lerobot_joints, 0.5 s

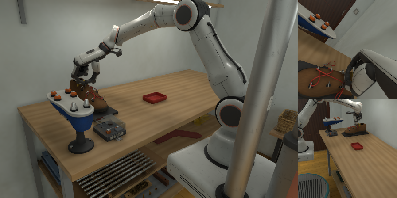R joints -12 31 78 33 63 -112, 711 293 122, 17 12 -98, 18 97 15, 0, tips 25 56 154, 27 75 157, 10 63 91, -14 59 82, -31 58 74. Torso joints 390. Base. Camera -253 597 445, 75 -55 -37, -58 -82 4
{"j1.pos": -11.8, "j2.pos": 31.3, "j3.pos": 78.4, "j4.pos": 32.9, "j5.pos": 63.3, "j6.pos": -111.7, "grip.pos": 0, "thumb_x.pos": 24.6, "thumb_y.pos": 56.0, "thumb_z.pos": 154.1, "index_x.pos": 26.7, "index_y.pos": 74.7, "index_z.pos": 157.4, "middle_x.pos": 9.6, "middle_y.pos": 63.1, "middle_z.pos": 91.2, "ring_x.pos": -14.1, "ring_y.pos": 59.4, "ring_z.pos": 81.7, "little_x.pos": -30.6, "little_y.pos": 58.2, "little_z.pos": 74.4, "t1.pos": 389.6, "forward.pos": 0.0, "left.pos": 0.0, "turn_left.pos": 0.0}

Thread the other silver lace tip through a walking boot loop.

{"j1.pos": -10.4, "j2.pos": 38.1, "j3.pos": 67.3, "j4.pos": 21.9, "j5.pos": 85.7, "j6.pos": -137.2, "grip.pos": 0, "thumb_x.pos": 24.5, "thumb_y.pos": 59.5, "thumb_z.pos": 152.5, "index_x.pos": 27.4, "index_y.pos": 70.6, "index_z.pos": 155.1, "middle_x.pos": 9.5, "middle_y.pos": 63.2, "middle_z.pos": 91.2, "ring_x.pos": -14.2, "ring_y.pos": 59.7, "ring_z.pos": 81.4, "little_x.pos": -30.2, "little_y.pos": 58.3, "little_z.pos": 74.6, "t1.pos": 389.6, "forward.pos": 0.0, "left.pos": 0.2, "turn_left.pos": 0.0}
